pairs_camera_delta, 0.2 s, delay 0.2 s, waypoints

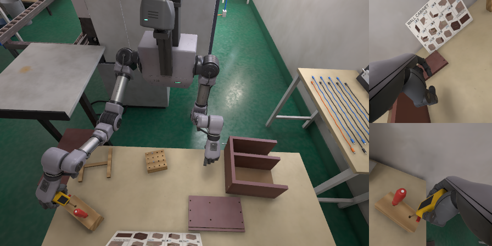R -540 328 809, -8 57 82, -44 72 -54, 35, tips 14 22 124, 23 72 125, 5 73 125, -13 72 122, -32 67 109. L 120 199 1014, -5 62 79, 10 -78 62, 14, tips 16 -26 109, 23 -67 110, 5 -43 74, -11 -40 66, -27 -38 59. Base. Camera 1855, 3 -61 -79

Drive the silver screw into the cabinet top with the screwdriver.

R: position x=+0 y=-19 z=-25 rotation rx=+0.1 ry=+0.1 rz=+0.0 grip=-15 thumb thumb_x=+9 thumb_y=+55 thumb_z=-32 index index_x=-3 index_y=-33 index_z=-13 middle middle_x=+0 middle_y=-20 middle_z=-7 ring ring_x=+1 ring_y=-8 ring_z=-2 little little_x=+0 little_y=+0 little_z=+0 | L: position x=-1 y=+1 z=+0 rotation rx=+0.8 ry=-0.3 rz=-0.4 grip=+1 thumb thumb_x=+0 thumb_y=+0 thumb_z=+0 index index_x=+0 index_y=+0 index_z=+0 middle middle_x=+0 middle_y=+0 middle_z=+0 ring ring_x=+0 ring_y=+0 ring_z=+0 little little_x=+0 little_y=+0 little_z=-1 | base forward=+1 left=+0 turn_left=+0.0
